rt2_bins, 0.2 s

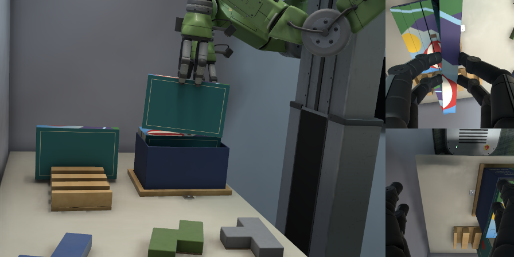R 200 -190 205, 0 0 -100, -3 100 0, 126, tips 18 -74 147, 18 74 147, -18 74 147, -18 -74 147. L 300 45 269, 6 1 -100, 20 98 2, 17, tips 19 17 146, 18 -17 146, -18 -16 146, -18 17 146. Camera 617 1116 372, -29 -94 -19, -96 28 9

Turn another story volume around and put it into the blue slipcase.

0 128 128 128 128 128 128 0 128 128 128 128 128 128 128 128 128 128 128 128 122 126 127 126 127 153 249 128 128 128 128 128 128 128 128 128 128 128 128
